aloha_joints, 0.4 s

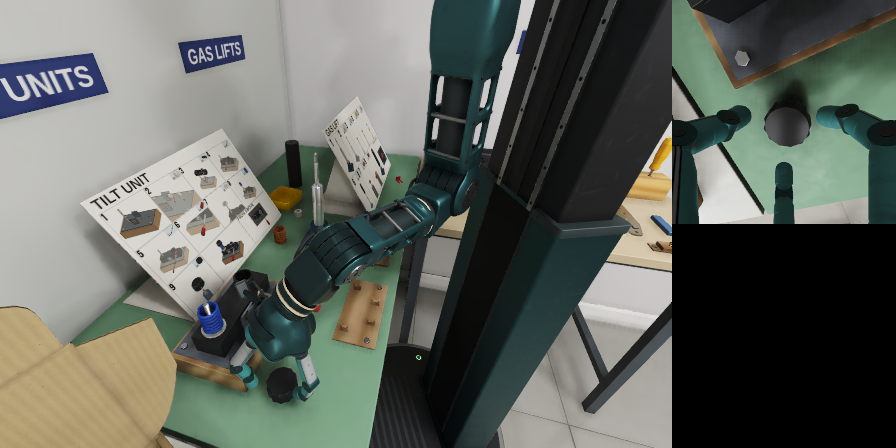R joints -37 -15 112 -21 -53 -151, 348 151 52, 14 3 -99, -96 -24 -14, 68, tips 0 -42 153, 36 21 152, -36 21 152. Torso joints 758. Base. Camera 281 431 529, -8 -82 -57, -99 10 -1
[-0.645, -0.258, 1.952, -0.374, -0.932, -2.634, 0.46, 0.000, -0.042, 0.153, 0.036, 0.021, 0.152, -0.036, 0.021, 0.152, 0.758, 0.000, 0.000, 0.000]

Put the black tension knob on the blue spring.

[-0.639, -0.259, 1.929, -0.370, -0.907, -2.639, 0.46, 0.000, -0.043, 0.153, 0.037, 0.021, 0.152, -0.037, 0.021, 0.152, 0.758, 0.000, 0.000, 0.000]
